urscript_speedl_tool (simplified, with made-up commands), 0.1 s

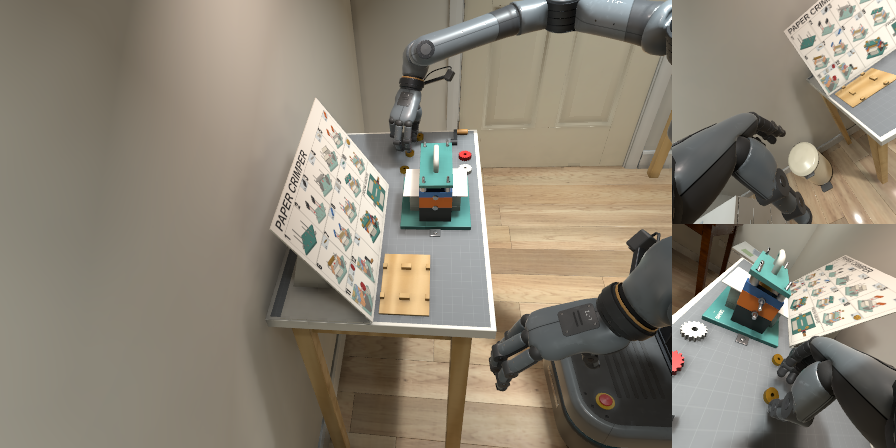R 95 763 1079, 0 100 -2, -50 -2 -87, 34, tips 17 22 124, 26 72 125, 6 72 125, -13 41 66. L 198 611 333, 0 100 0, 100 0 -9, 96, tips 17 13 122, 29 -106 123, 6 -107 125, -18 -107 121. Base. Camera 1609, -9 69 72, 99 14 0

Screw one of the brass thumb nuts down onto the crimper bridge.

right: speedl(in_tool([0.000, 0.000, 0.000, 0.00, 0.00, 0.00]), a=5)
right: rq_move(166)
right: set_thumb([0.000, 0.000, 0.000])
right: set_index([0.000, 0.000, 0.000])
right: set_middle([0.000, 0.000, 0.000])
right: set_ring([0.000, 0.000, 0.000])
left: speedl(in_tool([0.000, 0.000, 0.000, 0.00, 0.00, 0.00]), a=5)
left: rq_move(0)
left: set_thumb([0.000, 0.000, 0.000])
left: set_index([0.000, 0.000, 0.000])
left: set_middle([0.000, 0.000, 0.000])
left: set_ring([0.000, 0.000, 0.000])
set_base([0.000, 0.000, 0.00])
